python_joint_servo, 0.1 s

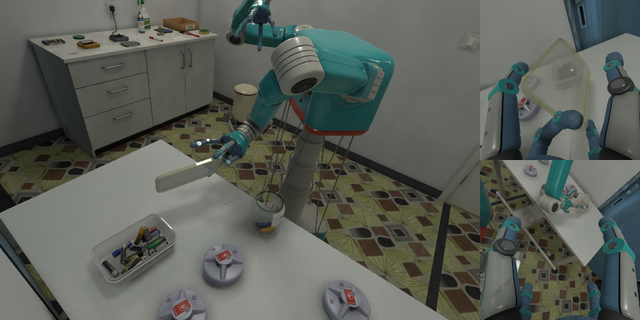R joints 77 37 -19 130 91 -90 136, 321 -30 413, 21 73 -65, 88 -44 -21, 126, tips 0 -73 123, 72 0 123, 0 72 123, -72 0 123. L joints 102 54 -134 127 -149 103 88, 476 397 157, 69 67 -28, 72 -58 39, 49, tips 0 80 120, 63 0 126, 0 17 79, -66 0 125. Torso joints 432. Camera 515 966 615, -16 -78 -61, -99 12 10
right.servo_j([1.350, 0.644, -0.325, 2.260, 1.584, -1.578, 2.365])
right.gripper.move(0.126)
right.move_thumb(0.000, -0.073, 0.123)
right.move_index(0.072, 0.000, 0.123)
right.move_middle(0.000, 0.072, 0.123)
right.move_ring(-0.072, 0.000, 0.123)
left.servo_j([1.784, 0.938, -2.331, 2.209, -2.608, 1.789, 1.543])
left.gripper.move(0.049)
left.move_thumb(0.000, 0.080, 0.120)
left.move_index(0.063, 0.000, 0.126)
left.move_middle(0.000, 0.017, 0.079)
left.move_ring(-0.066, 0.000, 0.125)
torso.move(0.432)

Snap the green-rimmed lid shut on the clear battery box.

right.servo_j([1.347, 0.644, -0.325, 2.262, 1.584, -1.578, 2.365])
left.servo_j([1.858, 0.900, -2.422, 2.193, -2.586, 1.738, 1.262])
left.move_thumb(0.000, 0.080, 0.119)
left.move_index(0.046, 0.000, 0.128)
left.move_middle(0.000, 0.017, 0.080)
left.move_ring(-0.048, 0.000, 0.128)
